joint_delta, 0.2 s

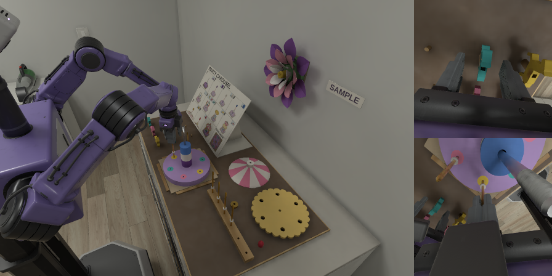R joints 130 -4 51 80 -16 -78 118, 486 51 144, -1 0 -100, -62 -78 0, 5. L joints 137 -11 -1 94 25 -50 97, 536 196 51, 0 0 -100, -100 8 0, 57. Torso joints 741. Camera 280 -686 755, 35 70 -63, 89 -45 -1

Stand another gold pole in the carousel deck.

R499500499501498504499495 L500500500500500501500500
